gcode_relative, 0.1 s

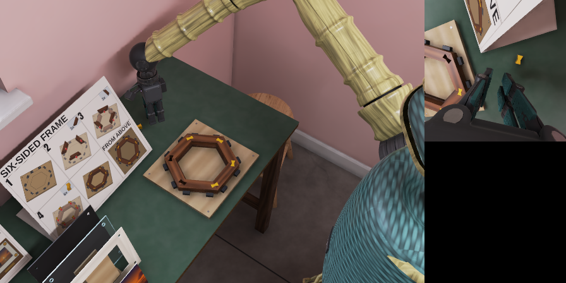R 808 -344 89, -10 11 -99, 67 -73 -14, 22. Base. Camera 291 537 1314, 20 -56 -81, -94 -34 0

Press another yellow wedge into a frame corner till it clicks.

G91 G1 X18.9 Y-0.5 Z-5.3 A0.6 B0.8 C-0.1 S22.0
